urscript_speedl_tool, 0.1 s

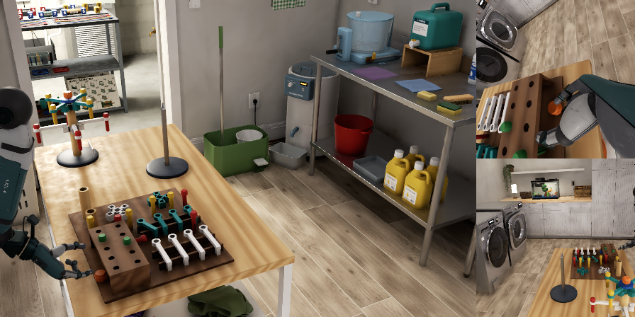R -423 898 1132, 71 30 64, 37 60 -70, 40, tips 15 9 125, 15 84 125, 6 44 74. Base. Camera 978, 0 46 89, 100 0 0

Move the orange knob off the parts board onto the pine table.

speedl(in_tool([0.011, 0.047, -0.031, -0.15, -0.64, -0.90]), a=5)
rq_move(165)
set_thumb([0.000, 0.000, 0.000])
set_index([0.000, -0.013, 0.000])
set_middle([0.000, 0.000, 0.000])
set_base([0.000, 0.000, 0.00])
